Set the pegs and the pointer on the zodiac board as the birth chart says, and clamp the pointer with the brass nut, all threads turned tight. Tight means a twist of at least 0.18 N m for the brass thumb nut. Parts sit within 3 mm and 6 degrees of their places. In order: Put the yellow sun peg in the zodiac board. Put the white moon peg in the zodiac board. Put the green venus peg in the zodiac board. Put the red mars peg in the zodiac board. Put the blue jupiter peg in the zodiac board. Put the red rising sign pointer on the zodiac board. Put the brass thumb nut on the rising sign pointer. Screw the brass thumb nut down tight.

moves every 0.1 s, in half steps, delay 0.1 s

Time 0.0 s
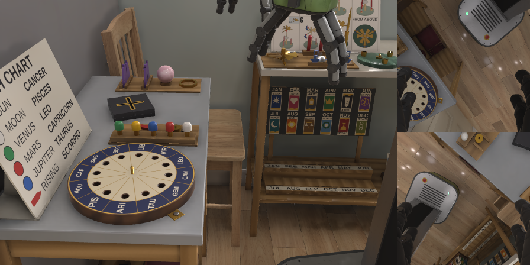C528 R529548484495600494439502579126t518426647i518574647m482574647r482426647e602517490 L542554414499600508580506440126t518574647i518426647m482426647r482574647e612519389

hold
R490500500t500506500i500494500m500494500r500506500 L491500504
R473498499t500512500i500489500m500489500r500511500 L475500507
R447498498t500511500i500489500m500489500r500511500 L454500513
R418500497t500509499i500490499m500490499r500510499 L436500518
R398502497500492502500t500506500i500489500m500489500r500511500 L424498516500498500500
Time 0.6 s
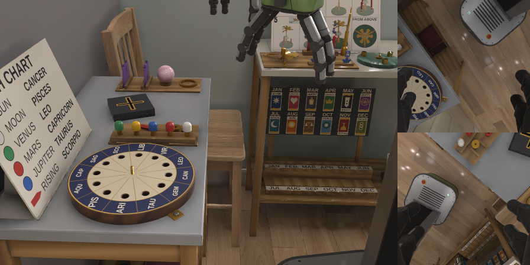C528 R519548483495600494439502579106t518439647i518561647m482561647r482439647e591517490 L533554417499600508580505440126t518574647i518426647m482426647r482574647e603519392

R389504494503478504500t500505500i500489500m500489500r500511500 L420498509500496500500
R400508490503460507500t500505500i500488500m500488500r500512500 L424498494500492502500e437492514
R422510488504442511500t500507500i500489500m500489500r500511500 L432498476500486502500e449488508
R449512487507432515500t500508500i500489500m500489500r500511500e469508496 L448498453500480502500e463490499
R471512487507428515500t500508500i500488500m500488500r500512500 L467498435500478502500
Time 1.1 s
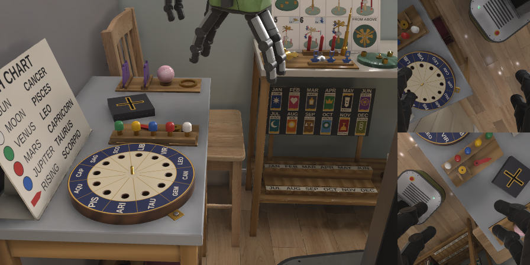C528 R495551481492600495413496550079t518449647i518544647m482544647r482456647e572518488 L514554413499600508586504449126t518574647i518426647m482426647r482574647e587516395

R483512487509428515500t500508500i500488500m500488500r500512500 L486498425501476504500
R486514488508428513500t500509500i500488500m500488500r500512500 L497498421500476502500
R484514489510428512500t500509500i500488500m500488500r500512500 L501498420498476500500
R482514489512430510500t500511500i500495500m500495500r500505500 L501500420498476500500
R482516489512430510500t500512500i500495500m500495500r500505500 L503500420498476500500
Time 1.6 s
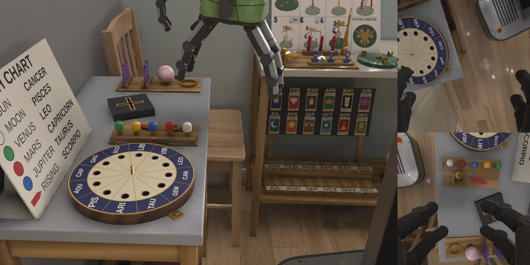C528 R490555478485599496402484486048t518463647i518527647m482527647r482473647e572520488 L512554393497600508595506468126t518574647i518426647m482426647r482574647e587517391

R484516489514430510500t500512500 L506500422500476500500
R484514489516430511500t500504499i500490498m500490498r500510498 L508498421500476500500
R486514488518430509500t500514495i500476491m500476491r500524491 L508498421498476500500
R486514488520430508500t500504499i500496499m500496499r500504499e497496496 L508498421498476500500
R486514488520430508500t500500501i500508502m500508502r500492502e499496496 L506500422498476500500
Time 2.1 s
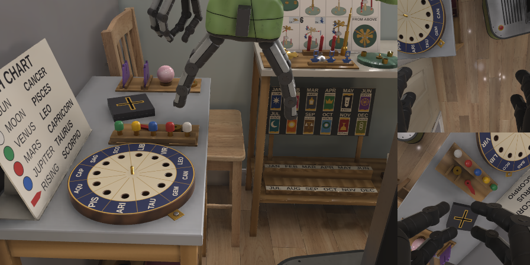C528 R486558475479598499428484433017t518479644i518512643m482512643r482488643e571521487 L513554374495600507599506487126t518574647i518426647m482426647r482574647e587517388

R486514488520432507500e501498496 L504500422498476500500
R486516490522432506500e499500496 L506500422498476500500
R484516491524432508500e501502496 L505498432498478500500
R486516490524430508500e503502495 L504498446498484500500
R488516490523432506500e502502498 L504498467500490500500
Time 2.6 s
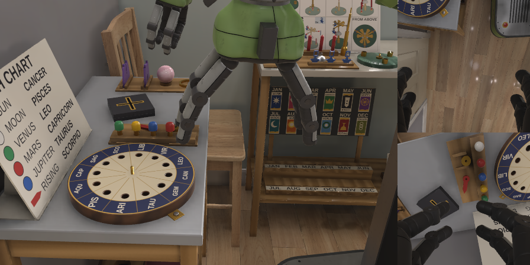C528 R480563472472596503489500401033t518476646i518524646m482524646r482476646e572520486 L514554353494600505599506509126t518574647i518426647m482426647r482574647e583517382

R488514490523432506500e502502498
R488516490523432506500e504504497
R486518492523432506500e504504499
R486518492525432505500e504504499
R488516490526432507500e506504499
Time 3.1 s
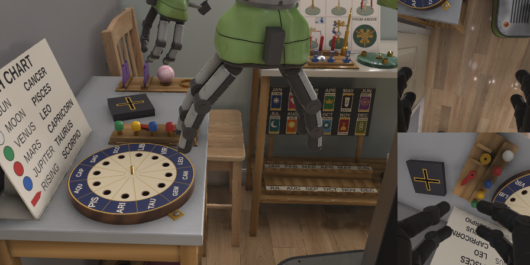C528 R476568470465594505548522415033t518475646i518524646m482524646r482476646e572521485 L514554351494600506599506511126t518574647i518426647m482426647r482574647e583517381

R488516490526432507500e506504499
R490516490528434507500e506504499
R490516492528434507500e504502499 Le498502500
R490518492528434507500
R488518492528434507500
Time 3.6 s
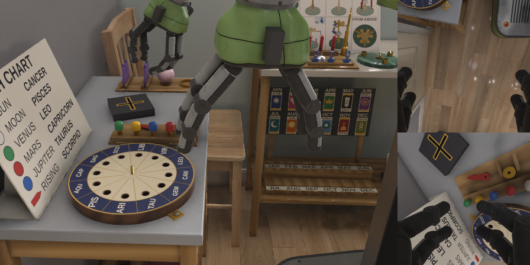C528 R473572467458591504582540459033t518475646i518524646m482524646r482476646e573522485 L514554351494600506599506511126t518574647i518426647m482426647r482574647e583517381

R488518492530434507500
R490518492530434507500
R490518492532436508500
R490518492534436508500
R490518492536438507500
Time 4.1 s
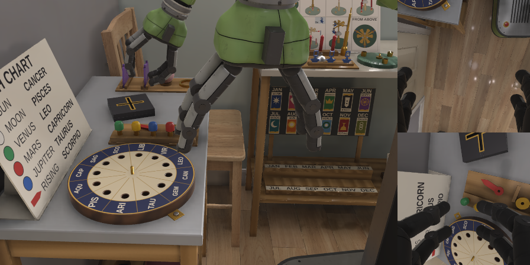C528 R469578464450587502583547530033t518475646i518524646m482524646r482476646e575523485 L514554351494600506599506511126t518574647i518426647m482426647r482574647e583517381

R490518492538438507500
R490518492538440509500
R490518492540440509500
R492520491542440506500
R492518491542442506500
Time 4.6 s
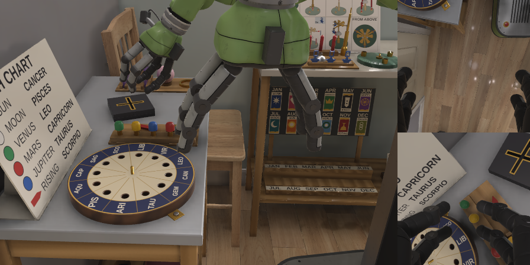C528 R466583462443582503548530582033t518475646i518524646m482524646r482476646e574524484 L514554351494600506599506511126t518574647i518426647m482426647r482574647e583517381

R490518492542442508500
R490526492540446507500
R493540493536454506500
R497546494523470504500
R500546498511486502500
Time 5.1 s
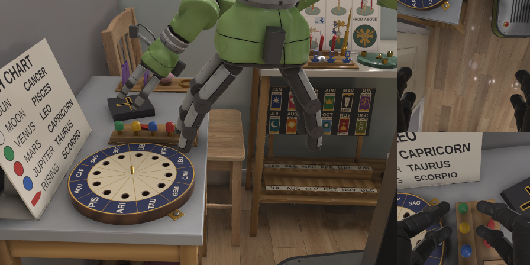C528 R463590460438579504509502600033t518475646i518524646m482524646r482476646e573526483 L514554351494600506599506511126t518574647i518426647m482426647r482574647e583517381

R502530502
R502514502
hold
hold
hold
R502498502
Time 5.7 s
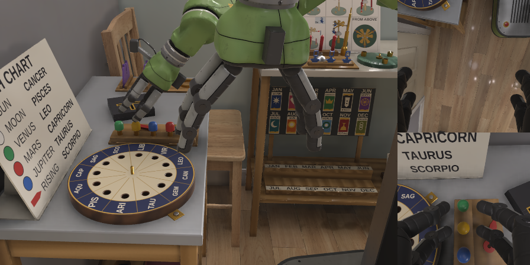C528 R463596460438578504506500600033t518475646i518524646m482524646r482476646e573527483 L514554351494600506599506511126t518574647i518426647m482426647r482574647e583517381

hold
R503496504 L502498502
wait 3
R496496499 L502498502
R489494496
hold
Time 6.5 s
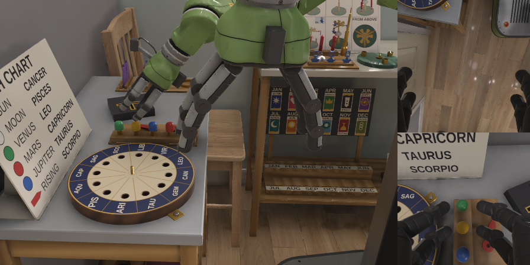C528 R462595460438578504506500600033t518475646i518524646m482524646r482476646e572527483 L514554352494600506599506511126t518574647i518426647m482426647r482574647e583517381

hold
hold
hold
R502508500
R500520500
R500528502
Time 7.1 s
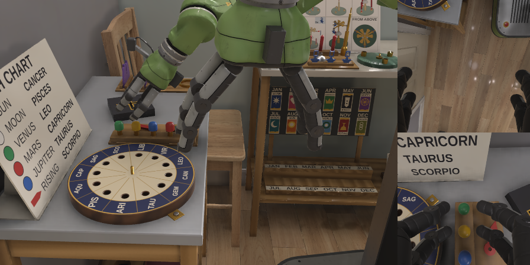C528 R462596459438578504506500600033t518475646i518524646m482524646r482476646e571528482 L514554352494600506599506511126t518574647i518426647m482426647r482574647e583517381

R500530502
R502528502
R504524501
hold
R502504500
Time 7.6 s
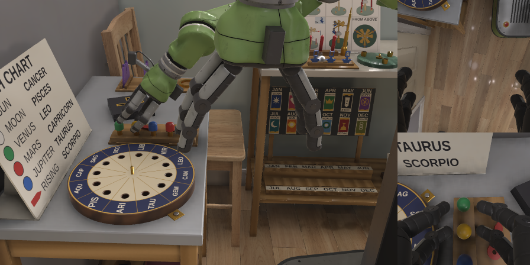C528 R462603459438578504506500600033t518475646i518524646m482524646r482476646e570529482 L514554352494600506599506511126t518574647i518426647m482426647r482574647e583517382

hold
Rt500502500i500498500m500498500r500502500
R502498502t500504500i500496500m500496500r500504500
Rt500504500i500496500m500496500r500504500
Rt500504500i500496500m500496500r500504500
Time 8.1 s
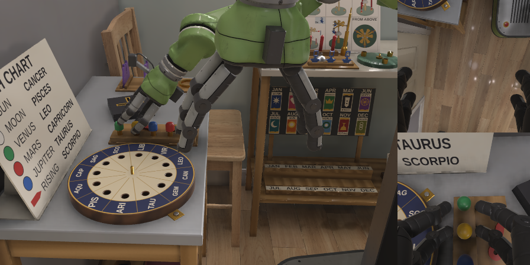C528 R462604459438578504506500600027t518479646i518521646m482521646r482479646e569529482 L514554352494600506599506511126t518574647i518426647m482426647r482574647e583517381

Rt500504500i500496500m500496500r500504500
Rt500504500i500496500m500496500r500504500
Rt500504500i500496500m500496500r500504500
Rt500504500i500496500m500496500r500504500
Rt500504500i500496500m500501500r500499500
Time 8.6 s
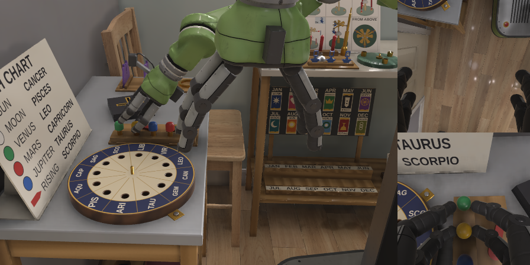C528 R462603459438578504506500600015t518485646i518516646m482517647r482483647e569529482 L514554352494600506599506511126t518574647i518426647m482426647r482574647e583517381

Rt500504500i500496500m500501500r500499500
Rt500504500i500496500
Rt500504500i500495500
Rt500504500i500495500
Rt500504500i500495500
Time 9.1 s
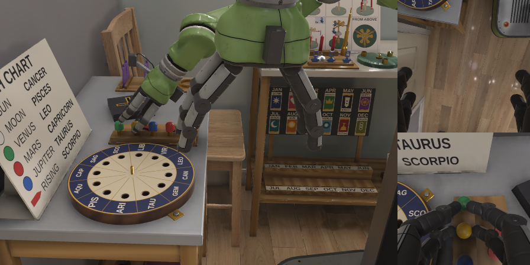C528 R462603459438578504506500600002t518491646i518510646m482518647r482482647e569529482 L514554352494600506599506511126t518574647i518426647m482426647r482574647e583517381

Rt500504500i500495500
Rt500501500i500498499m500497499r500503499
Rt500504498i500493497m500491497r500509497
Rt500503500i500497500m500495500r500505500
Rt500503499i500496499m500497499r500503499
Ri500495498m500496499r500504499
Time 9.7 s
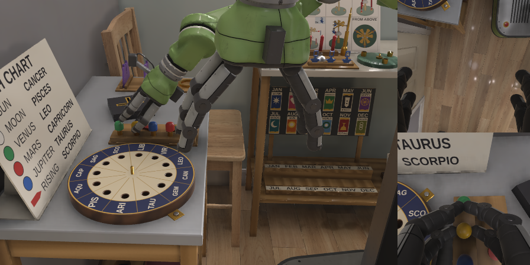C528 R462603459438578504506500600000t518494647i518507647m482517647r482483647e569529482 L514554352494600506599506511126t518574647i518426647m482426647r482574647e583517381

R502496502t500503498m500495498r500505498
R500482502
R500460500
R503432495
R510412486500496500500
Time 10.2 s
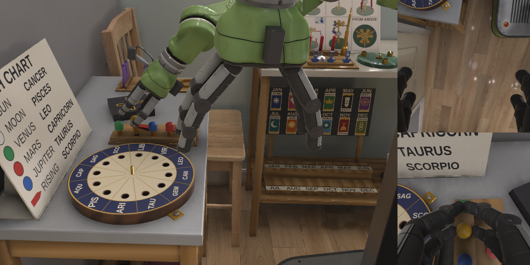C528 R462596459438578504506500600000t518494646i518506647m482517647r482483647e571527482 L514554352494600506599506511126t518574647i518426647m482426647r482574647e583517381

R522410463500486498500
R533422439499476496500t500503499
R546450418501468496500i500496498
R551476405501462496500
R553494401500460498500
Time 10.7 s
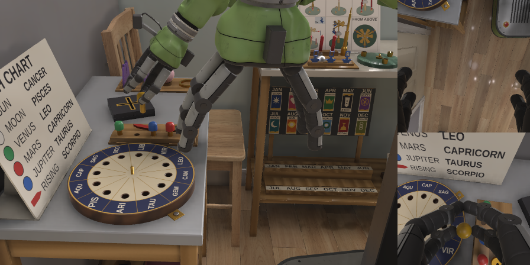C528 R471580442440580490483499599000t518494647i518506647m482517647r482483647e577523483 L514554352494600506599506511126t518574647i518426647m482426647r482574647e583517381

R553500401498460500500t500502498
R554510400498460502500
R554522406496462503500
R542552429496472503500
R526574454498482502500
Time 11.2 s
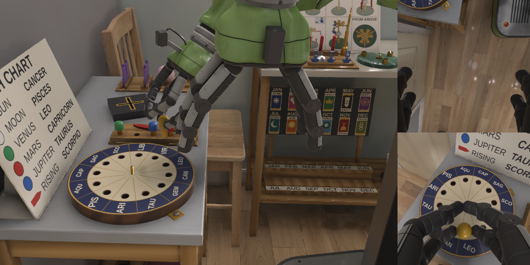C528 R483585417445578471453500588000t518493646i518506646m482517647r482483647e579525481 L514554351494600506599506511126t518574647i518426647m482426647r482574647e583517382

R512572479498490500500
R505552493
R502526502
R502508502
hold
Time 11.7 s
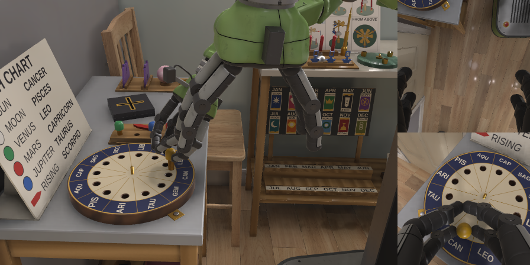C528 R485596414446578469450500586000t518493646i518506646m482517647r482483647e578528480 L514554351494600506599506511126t518574647i518426647m482426647r482574647e583517381

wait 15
Ri500497498
hold
hold
hold
hold
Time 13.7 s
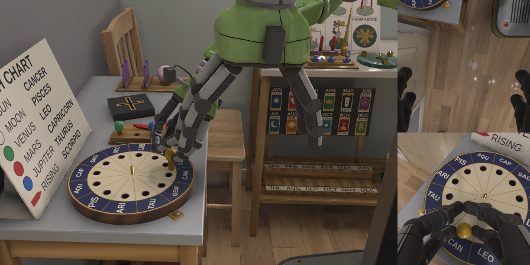C528 R485596414446578468450500586000t518493646i518506646m482517647r482483647e578528480 L514554351494600506599506511126t518574647i518426647m482426647r482574647e583517381

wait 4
R498504500
R496510501
R494514501
R496514501
R498514500
R500512502
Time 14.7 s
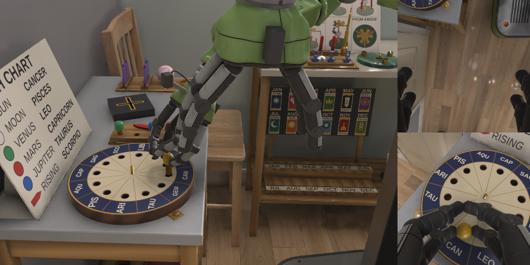C528 R484600414446578468450500586000t518493646i518506646m482517647r482483647e576529479 L514554351494600506599506511126t518574647i518426647m482426647r482574647e583517381

R502506502
hold
hold
hold
hold
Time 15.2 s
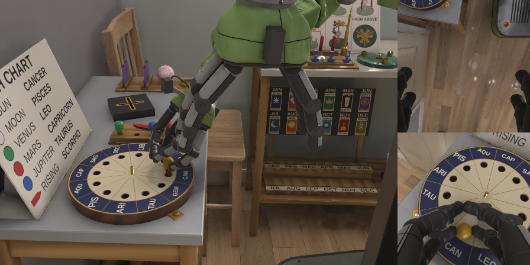C528 R484601414446578468450500586000t518493646i518506646m482517647r482483647e576529479 L514554351494600506599506511126t518574647i518426647m482426647r482574647e583517381

hold
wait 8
R500504502
R500510502
R502512502
R502510500i500497499m500496498r500504498
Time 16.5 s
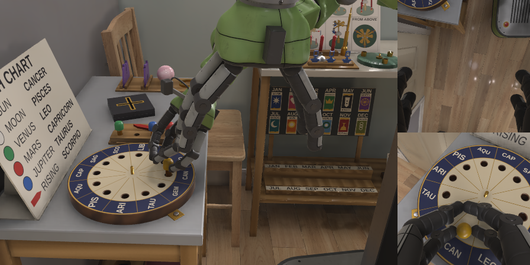C528 R483603414446578468450500586000t518493646i518506646m482517647r482483647e576530478 L514554351494600506599506511126t518574647i518426647m482426647r482574647e583517381

R502508502t500497500i500502500m500498499r500502499
R502502502t500489501i500511501m500503500r500497500
Rt500484501i500517501m500506500r500494500
Rt500487501m500506500r500494500
Rr500496500
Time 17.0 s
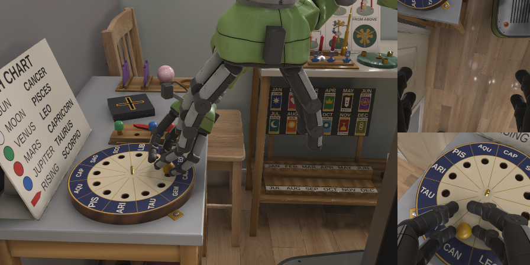C528 R484604414446578468450500586021t518481647i518518647m482520646r482480646e576530478 L514554351494600506599506511126t518574647i518426647m482426647r482574647e583517381

hold
Ri500501500
R502496502
R502484502
R502468502
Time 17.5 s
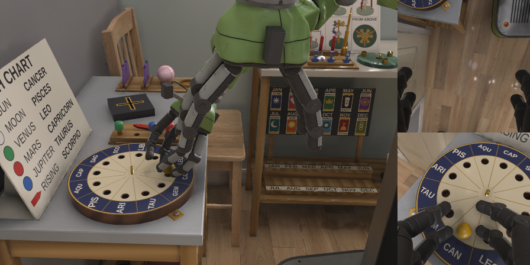C528 R484603414446578468450500586031t518477647i518523647m482523646r482477646e576530478 L514554351494600506599506511126t518574647i518426647m482426647r482574647e583517381

R501446508500502500500
R503426516500506500500t500499500i500501500m500501500r500499500
R510430541502516498500
R514446564502526498500r500499500
R517470582502532498500r500499500
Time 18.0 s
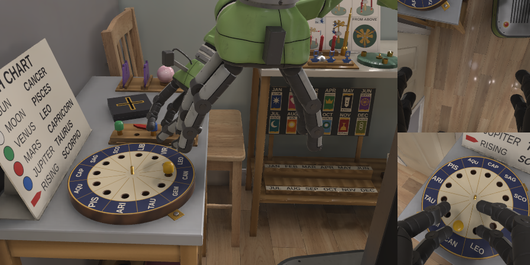C528 R485588422444579474459500591033t518476647i518524647m482524646r482476646e582527483 L514554351494600506599506511126t518574647i518426647m482426647r482574647e583517381

R519488588502534498500
R519498588502536500500
R517500588502538502500
R519502590500538502500
R519504588500536502500
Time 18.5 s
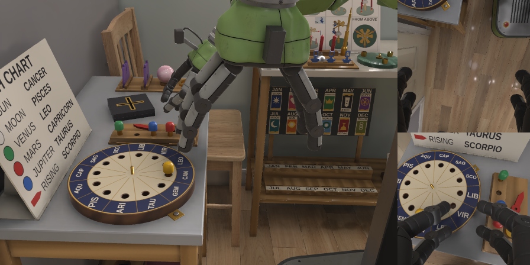C528 R489586445439579493489500599033t518476647i518524647m482524646r482476647e592526490 L514554352494600506599506511126t518574647i518426647m482426647r482574647e583517381

R516520576501530504500
R513538557501522504500
R508542533501514504500
R504536511
R500520502
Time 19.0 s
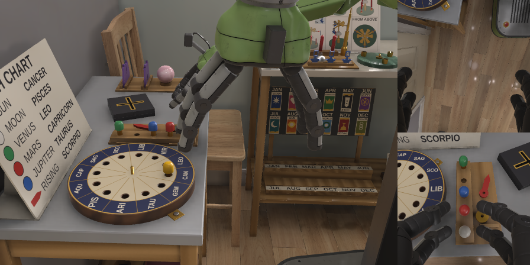C528 R492593458437578504506500600033t518476647i518524647m482524646r482476647e596528493 L514554352494600506599506511126t518574647i518426647m482426647r482574647e583517381

hold
hold
hold
R504510501
R504520501
R502528500
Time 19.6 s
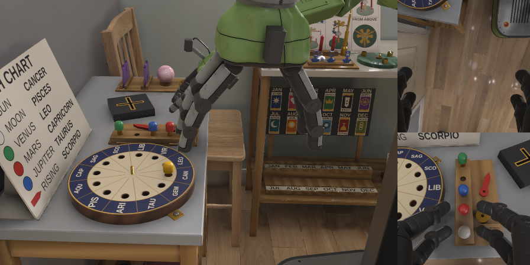C528 R492596458437578504506500600033t518476647i518524647m482524646r482476647e596529493 L514554352494600506599506511126t518574647i518426647m482426647r482574647e583517381

R500530500
R502530502
R502522500
hold
R502504502
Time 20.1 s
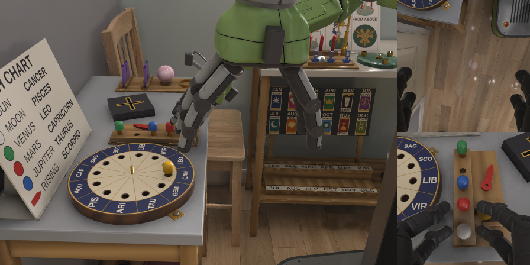C528 R492603458437578504506500600033t518476647i518524647m482524646r482476647e595531492 L514554352494600506599506511126t518574647i518426647m482426647r482574647e583517381

hold
Rt500506500i500494500m500495500r500505500
R500498500
Rt500506500i500494500r500505500
Rt500506500i500494500m500495500r500505500
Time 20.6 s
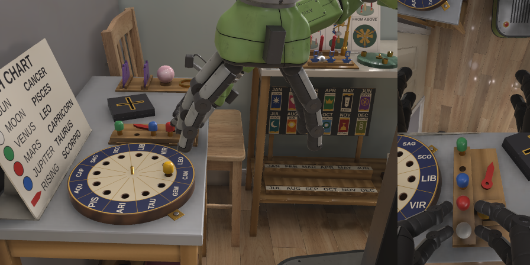C528 R492604458437578504506500600023t518481647i518520647m482520646r482479647e594531492 L514554352494600506599506511126t518574647i518426647m482426647r482574647e583517381

Rt500506500i500494500m500495500r500505500
Rt500506500i500494500m500495500r500505500
Rt500506500i500494500m500499500r500501500
Rt500506500i500494500m500501500r500500499
Rt500506500i500494500
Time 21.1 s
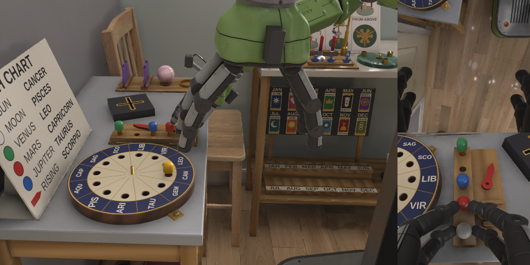C528 R492604458437578504506500600008t518489647i518512647m482517647r482483647e594531492 L514554352494600506599506511126t518574647i518426647m482426647r482574647e583517381

Rt500505500i500494500
Rt500502498i500496498m500495498r500504499
Rt500504497i500492496m500489497r500509498
R502490502i500494496m500491497r500508498
R502474502t500502499i500497498m500495499r500505499
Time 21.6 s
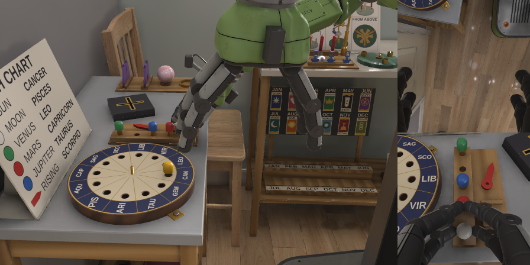C528 R492604458437578504506500600000t518494646i518506646m482516646r482483646e595531492 L514554352494600506599506511126t518574647i518426647m482426647r482574647e583517381

R500450498
R499426496500498500500
R488412482500496498500m500495498
R475414464501492496500
R457428443501488496500
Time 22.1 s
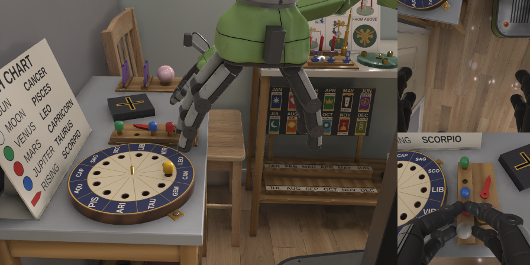C528 R490587455438578502504500600000t518494646i518507646m482517647r482483647e594526491 L514554352494600506599506511126t518574647i518426647m482426647r482574647e583517381

R445454425501484494500
R439476416501480494500
R439488412499478496500
R441494411497478496500
R443496411498478498500r500505498
